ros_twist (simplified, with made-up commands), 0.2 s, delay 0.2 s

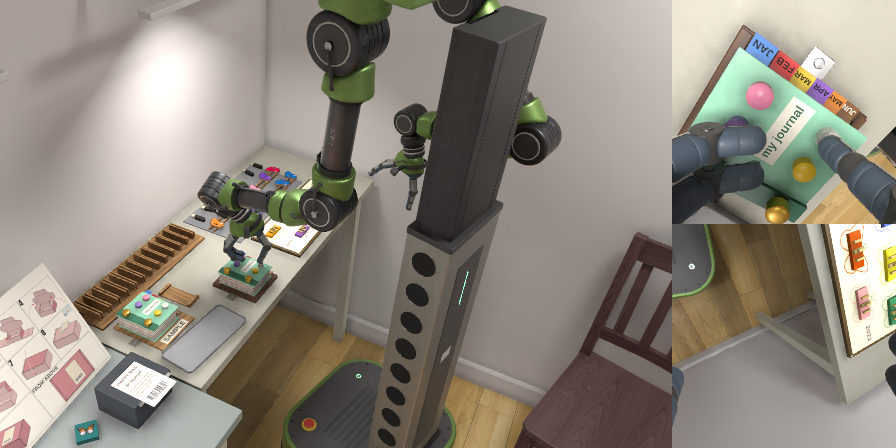R 187 -222 189, 41 0 -91, 91 0 41, 126, tips 0 -75 146, 12 74 147, -12 74 147. L 357 198 73, -2 -3 -100, -72 -69 4, 32, tips 0 31 148, 12 -18 131, -12 -18 130. Base. Camera -586 1140 1179, 47 -66 -59, -78 -62 8

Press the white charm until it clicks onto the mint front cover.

right_twist: {linear: {x: 0.003, y: 0.002, z: 0.000}, angular: {x: 0.00, y: 0.00, z: 0.00}}
right_gripper: {position: 0.126}
right_thumb: {thumb_x: 0.000, thumb_y: 0.000, thumb_z: 0.000}
right_index: {index_x: 0.000, index_y: 0.000, index_z: 0.000}
right_middle: {middle_x: 0.000, middle_y: 0.000, middle_z: 0.000}
left_twist: {linear: {x: 0.002, y: 0.006, z: 0.059}, angular: {x: 0.00, y: 0.00, z: 0.00}}
left_gripper: {position: 0.041}
left_thumb: {thumb_x: 0.000, thumb_y: 0.002, thumb_z: -0.025}
left_index: {index_x: 0.000, index_y: 0.000, index_z: 0.000}
left_middle: {middle_x: 0.000, middle_y: 0.000, middle_z: 0.000}
cmd_vel: {linear: {x: 0.000, y: 0.000}, angular: {z: 0.00}}
